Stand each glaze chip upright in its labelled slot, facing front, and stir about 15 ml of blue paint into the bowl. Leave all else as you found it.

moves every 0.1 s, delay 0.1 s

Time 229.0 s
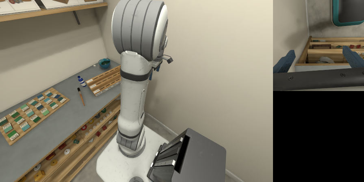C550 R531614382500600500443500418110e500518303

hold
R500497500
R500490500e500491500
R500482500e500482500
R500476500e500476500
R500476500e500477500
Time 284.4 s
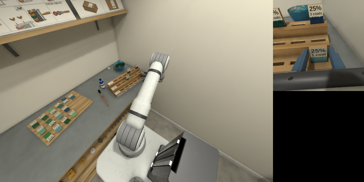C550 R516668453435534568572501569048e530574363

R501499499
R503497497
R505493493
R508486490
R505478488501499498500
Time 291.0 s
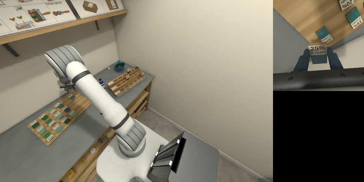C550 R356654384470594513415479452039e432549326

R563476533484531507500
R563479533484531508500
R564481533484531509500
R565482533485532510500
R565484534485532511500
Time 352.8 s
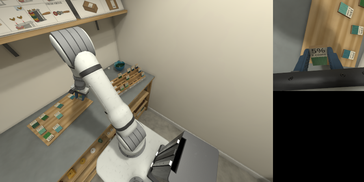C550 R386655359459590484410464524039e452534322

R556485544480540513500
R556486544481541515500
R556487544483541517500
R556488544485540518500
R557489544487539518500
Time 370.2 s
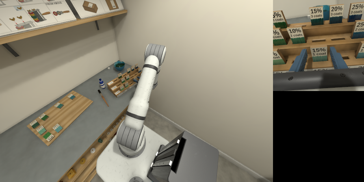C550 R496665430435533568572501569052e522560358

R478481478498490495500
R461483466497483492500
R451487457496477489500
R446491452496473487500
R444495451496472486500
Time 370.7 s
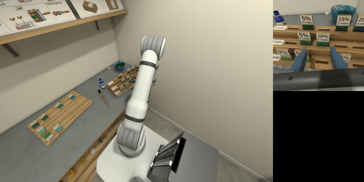C550 R483656416426543551555497583052e515547349

R443498450497470485500
R443499449499468485500
R444500450502466485500
R444501450503465484500
R444502449505463484500
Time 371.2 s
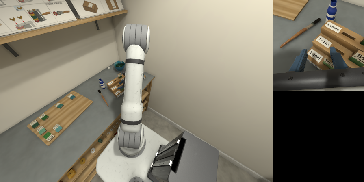C550 R455655390424564509504491599052e496536341

R443502449507461485500
R444503450510460486500
R444503451512460487500
R445504451513459488500
R446504451514459490500
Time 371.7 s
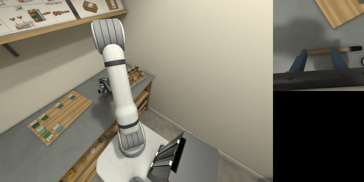C550 R427656365450583476438485577052e474530330

R447505451514460491500
R446505451515460493500
R446506451516460495500
R445507451517461498500
R445507450517462500500
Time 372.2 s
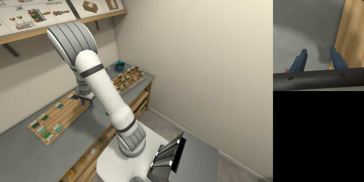C550 R399659340483596476402486511052e452530315

R445507450516463501500
R445509450516464502500
R446510451515465504500
R446511451515467505500
R447511451514468506500
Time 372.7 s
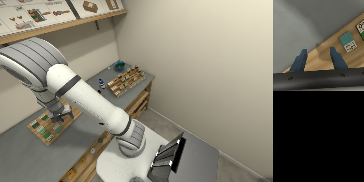C550 R371664315491600498417491445052e435535298

R447514452512470507500
R453515458510475507500
R467515471507482505500
R481512483504490503500
R492509494501496501500
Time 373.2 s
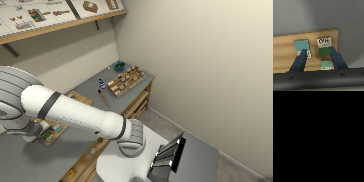C550 R347670293479597511453499412052e422544284

R497506499
R500504501500500500500
hold
hold
hold
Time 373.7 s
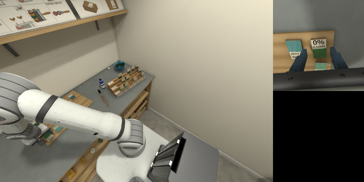C550 R345673291477597511456500410052e419547282

hold
R499506500
R499513500
R499518500500499501500
R499517500
R500513500
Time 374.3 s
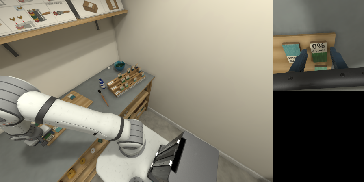C550 R344679291477597511457500410052e417549282

R499509500
hold
hold
hold
hold
R500500500500500500460
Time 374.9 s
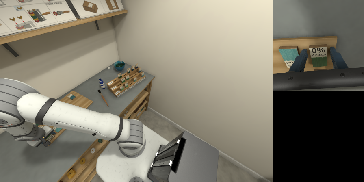C550 R344682291476597511457500410052e415552283

R501500500500500500460
R501500500500500500460
R500500500500500500460
R500500500500500500460
hold
R500499500
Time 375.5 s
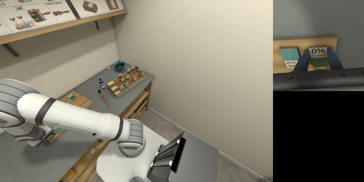C550 R344682291476597511457500410039e415552283

R500495500
R501491501500501500500
R505485504499504499500
R511481511497508499500
R523477526492518497500
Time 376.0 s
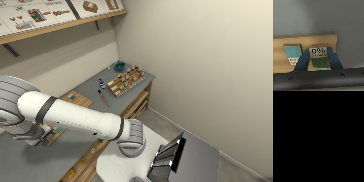C550 R345678292478597511454499411039e417550283

R537477541486528495500
R545477551482536494500
R548479554479539495500
R549481554477541496500
R550482554476543498500
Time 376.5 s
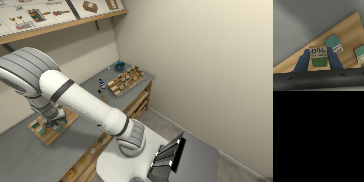C550 R365666315486599493414484452039e430539298

R550483554475544500500
R549484554474545503500
R548485553474545506500
R547485553475545509500
R548486552477545512500
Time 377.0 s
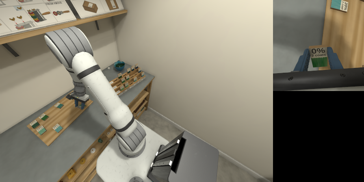C550 R390658342464587467410477537039e449534319

R549487553478546514500
R549487554480547516500
R549487555482547518500
R550488555486546519500
R551489556489545519500
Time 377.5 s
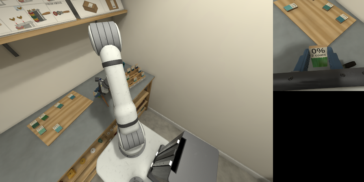C550 R415651369421561488474485595039e472533334

R550490556493544519500
R550491556496542518500
R550493555500540516500
R549495554502538513500
R542499547503532510500
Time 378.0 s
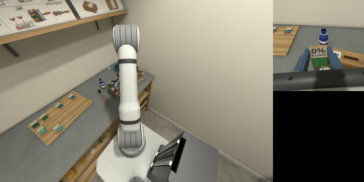C550 R441647397418535546549498587039e489537342

R532504536503524507500
R518511522502514503500
R507517509501506501500
R500516502
R498511500
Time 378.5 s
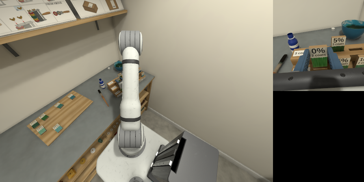C550 R454651410434526570573500569039e492544350

hold
R499501499500500500500
hold
hold
R500501500
R500503500
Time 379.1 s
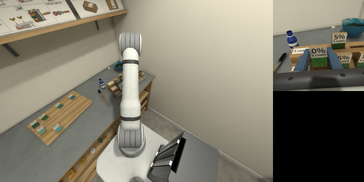C550 R453653410434526570573500569039e492546353

R500505500500500501500
R500506500
R500506499
R500506499
R500505499
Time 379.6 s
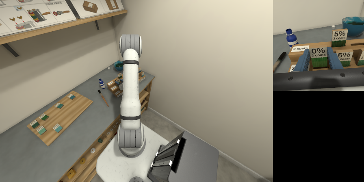C550 R453656410433526570573501569039e492549355

R500505500
R500506500
R499508500
R499506501
R500505500
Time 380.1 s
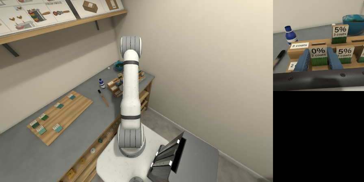C550 R453658410433526570572500569039e492551357

R500506500
R500506500
R500504500
R500503500
hold
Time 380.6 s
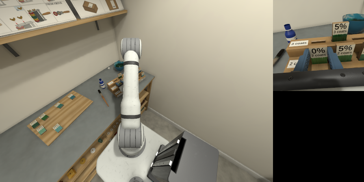C550 R453660410433525570572500569039e492553359

hold
R500500501500500500500
hold
hold
hold
R500500500
hold
hold
hold
R500500500500500500513
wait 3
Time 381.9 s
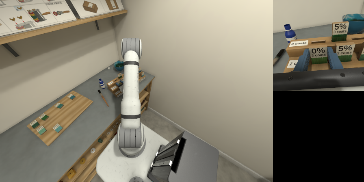C550 R453660410433525570572501569044e492553359

hold
R502498497
R505496494
R509490490500500499500
R508485487502498498500
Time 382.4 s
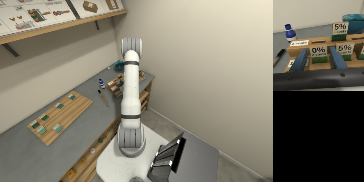C550 R454660409433525570572501569052e493553358

R497480484507492494500
R482480480514484490500
R465484471523472484500
R455489463530463481500
R452495460535459481500
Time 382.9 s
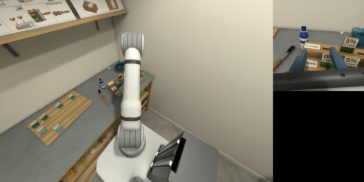C550 R449651400422523559554477581052e494546352

R452498460538458484500
R454501461539458488500
R456503462539457492500
R457505463540457495500
R458505464540457498500
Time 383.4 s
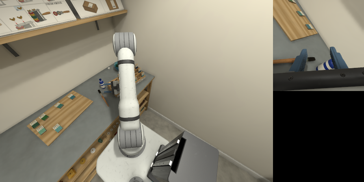C550 R425650380403524508485420559052e484546352

R459505466540457502500
R461506467539456505500
R462506468537456507500
R463506468536456509500
R464506468535456512500
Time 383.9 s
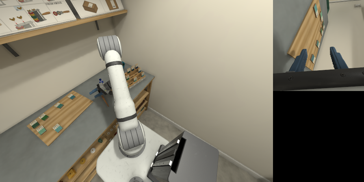C550 R405653362417534455476406475052e467549351

R464507469533455514500
R464508470531454516500
R464508470529453517500
R465507470527453518500
R465508469526452518500
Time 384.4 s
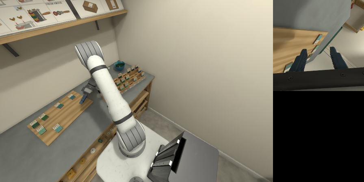C550 R387657347457553427540439432052e446553343

R465509469524451518500
R464509470522450518500
R464509470519449518500
R464510469517448518500
R464512468515448517500
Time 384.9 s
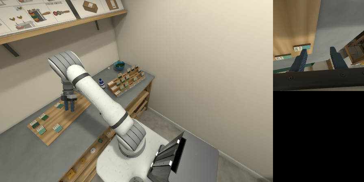C550 R368661331500576435597483481052e426557328

R463513468514447515500
R463514468513446513500
R464516468512448511500
R471517474509457508500
R479516482506469505500
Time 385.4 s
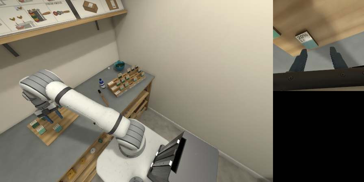C550 R350668315527591469573501568052e409566308

R489512491503484503500
R496508496501494501500
R500503500
hold
R500500500
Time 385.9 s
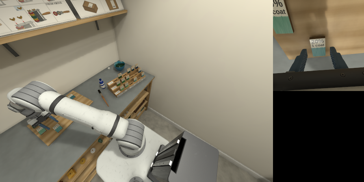C550 R344674311530594483550500587052e404572301

hold
R500501500
R500507499
R500513499
R500516499
R500515499
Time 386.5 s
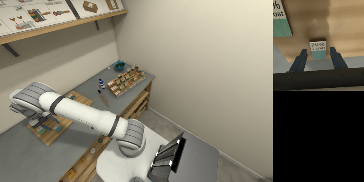C550 R344677310530594483550500587052e403573301

R501512499
R501508500
hold
hold
hold
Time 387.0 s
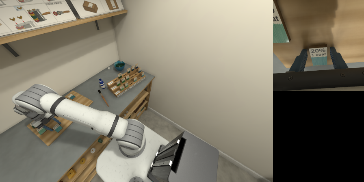C550 R344682310530594483550500587052e402576302

R500500500500500500460
R500500500500500500460
R500500500500500500460
hold
R500500499500500500460
R500500499500500500490
R500499500500500500490
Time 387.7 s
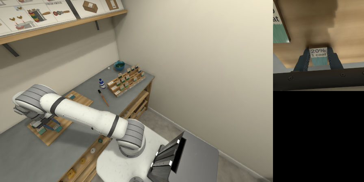C550 R344682310530594483550500587039e402576302

R500495500500500500490
R501488501
R503474502500503501500
R508460506500508502500
R519447515499519501500
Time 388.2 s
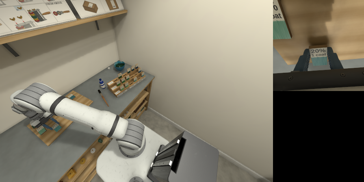C550 R344677310529594483551500586039e404573302

R530443525498531500500
R540447533496542497500
R546454538495549495500
R549462541493554492500
R550467542492556491500
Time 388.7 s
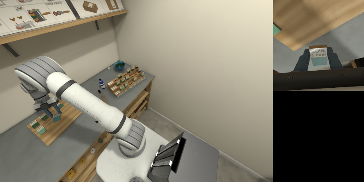C550 R360651323515593466590502544039e423549311

R551472541490556490500
R550476540488555490500
R549479540487554490500
R549482540486554490500
R549484540484554490500
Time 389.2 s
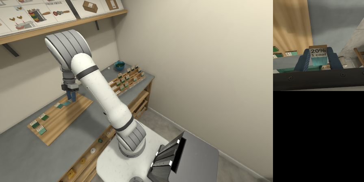C550 R385637344485584448585484450039e449535321

R549486540482553490500
R548487540480553491500
R548489539479552492500
R548490539478552494500
R549492540476551496500
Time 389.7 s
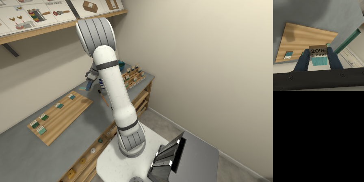C550 R410630364449573454507451413039e470529326

R549493541474551497500
R550494541473550499500
R551495541472549501500
R552497542471549504500
R553499544470548506500
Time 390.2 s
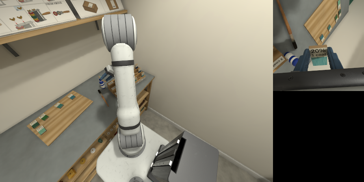C550 R435627385422560484446421469039e487527328

R554501545469547509500
R555503546469546512500
R556505547469545515500
R557508547469543518500
R557511547469541521500
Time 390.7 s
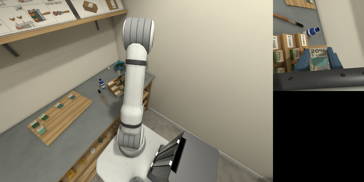C550 R463627408415547524472421555039e502531333

R557515548470539523500
R556520547472537524500
R553528545474535525500
R549535541476531525500
R540544534479524522500
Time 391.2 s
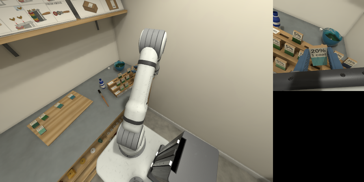C550 R492636431427536558547465581039e515542344

R528548525484517517500
R514546514490510510500
R504537506495505504500
R500524502498501501500
R499513500
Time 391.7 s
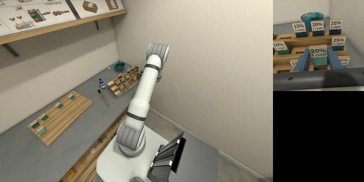C550 R506658442435534568573500569039e524559357

R499505500
hold
R499500500
hold
hold
R499502501
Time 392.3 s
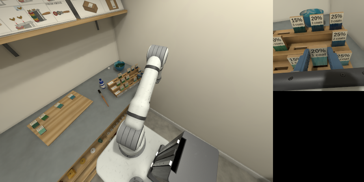C550 R505661442435534568572500569039e525562358

R499504501
R499506501
R500506501
R500506500
R500506500
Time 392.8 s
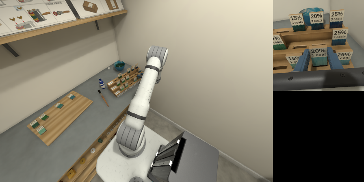C550 R505663443435534568572500569039e525563359

R500506500
R500506500
R500506500
R500506499
R500506499
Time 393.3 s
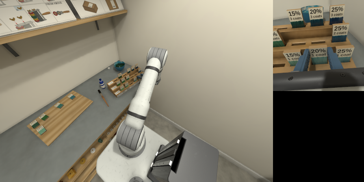C550 R505666443435534568572500569039e525566361

R500505500
R500503500
hold
hold
R500500500500500500500
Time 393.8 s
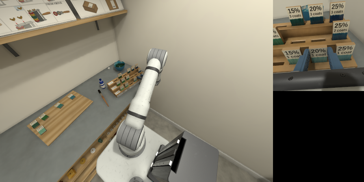C550 R505668443435533568572500569039e526567361

hold
hold
hold
R500500500500500500513
hold
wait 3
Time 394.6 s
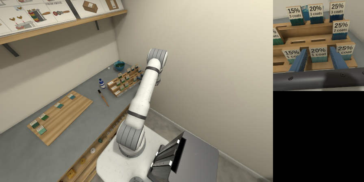C550 R505668443435533568572500569052e526567361

R502498498
R504495495500500499500
R507489491
R508484488501499499500
R498479485503495496500
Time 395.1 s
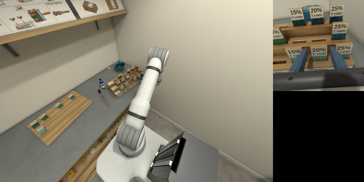C550 R507665440435534568572500569052e527565360

R483478483507489492500
R463479475512481487500
R449482466516473483500
R440485460520468482500
R438488458522465482500
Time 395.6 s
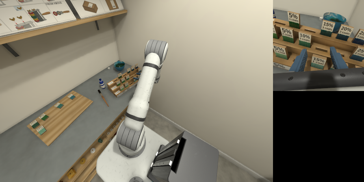C550 R492655427424537553546472585052e521554354

R437493457523463484500
R437494457524461486500
R436496457526459489500
R437497457527457491500
R437498457528455493500
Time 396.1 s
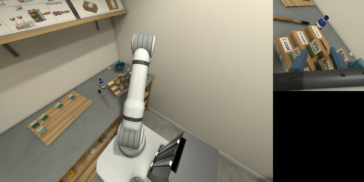C550 R460651406411543514478433571052e506546351

R437498457529454496500
R436500457530452499500
R437501457529451502500
R438501458529450504500
R440501459528450507500
